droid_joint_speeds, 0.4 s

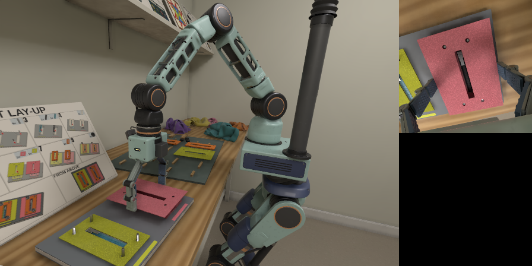R joints -32 39 27 103 -24 43 76, 326 397 37, 0 1 -100, -6 -100 -1, 131. Torso joints 335. Base. Camera 47 845 359, 29 -93 -24, -95 -31 6

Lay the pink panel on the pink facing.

[-0.01, 0.02, -0.01, 0.00, -0.01, -0.02, 0.01, 0.08, 0.000, 0.000, 0.000, 0.000]
